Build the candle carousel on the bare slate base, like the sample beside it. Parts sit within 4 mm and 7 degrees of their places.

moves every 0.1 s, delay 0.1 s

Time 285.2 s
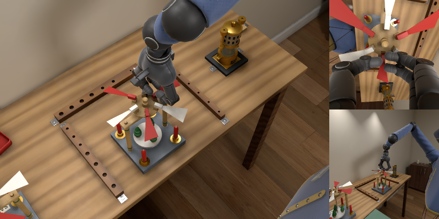C557 R491723411494599511432488573003t500485659i515510660m485511660e589595449

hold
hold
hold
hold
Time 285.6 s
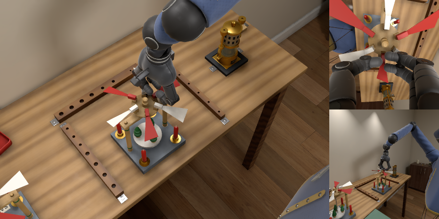C557 R491723411494599511432488573003t500485659i515510660m485511660e589595449

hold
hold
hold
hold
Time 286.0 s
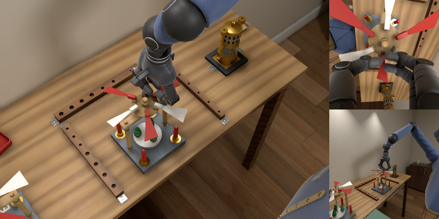C557 R491723411494599511432488573003t500485659i515510660m485511660e589595449

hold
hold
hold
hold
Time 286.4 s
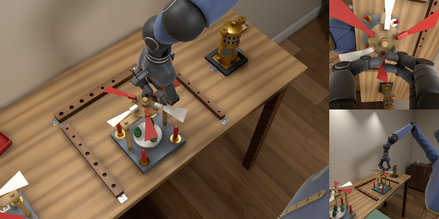C557 R491723411494599511432488573003t500485659i515510660m485511660e589595449

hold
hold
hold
Rm500499500
